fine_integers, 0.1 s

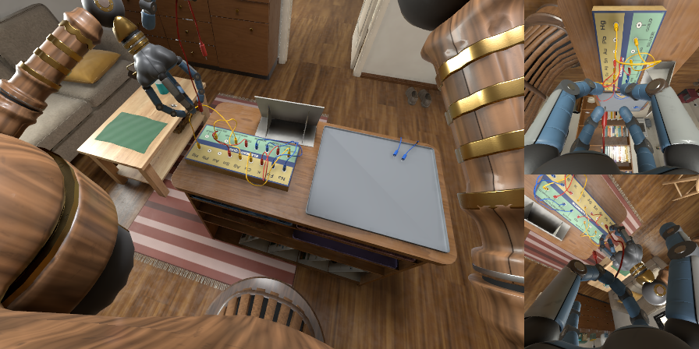R 582 362 547, 0 26 -96, -1 96 26, 0, tips 0 -7 162, 115 0 177, 0 8 162, -116 0 177. L 563 414 273, 0 -52 -86, 70 61 -37, 49, tips 0 34 179, 35 0 179, 0 -35 179, -35 0 179. Base. Camera 104 27 723, 53 17 -83, 31 -95 0
58163,36161,54661,-138,31133,4157,0,0,-693,16236,11541,-3,17700,22,795,16236,-11561,15,17731,56295,41421,27272,10796,26277,-7314,4938,0,3443,17870,3453,27,17932,18,-3455,17909,-3488,20,17870,0,0,0

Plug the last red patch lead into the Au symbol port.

58161,36171,54670,-139,31132,4155,0,0,-258,15951,11608,-3,17728,19,2,15671,-11552,14,17738,56293,41438,27294,10796,26276,-7314,4930,0,3450,17869,3465,33,17928,11,-3450,17909,-3522,19,17873,11,-4,-1
